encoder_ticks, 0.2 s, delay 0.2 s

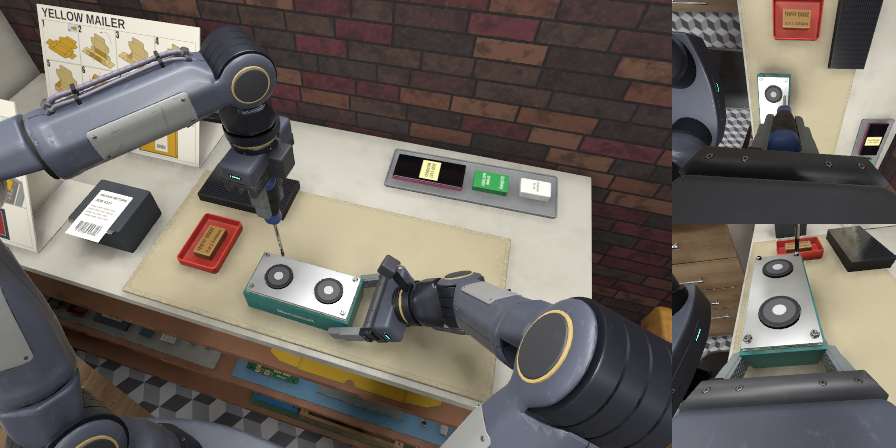R joints 3 33 2 113 48 48 50, 412 -36 826, -3 81 -58, 100 4 0, 90. L joints -10 23 30 78 -27 95 -52, 435 87 1037, 0 0 -100, 100 -2 0, 29. Torso joints 385. Base. Camera 69 -184 1542, 56 26 -79, 37 -93 -4
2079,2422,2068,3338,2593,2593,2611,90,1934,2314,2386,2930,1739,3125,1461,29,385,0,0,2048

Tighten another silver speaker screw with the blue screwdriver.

2077,2423,2067,3337,2589,2595,2615,80,1827,2395,2393,2871,1725,3141,1565,0,385,0,0,2048
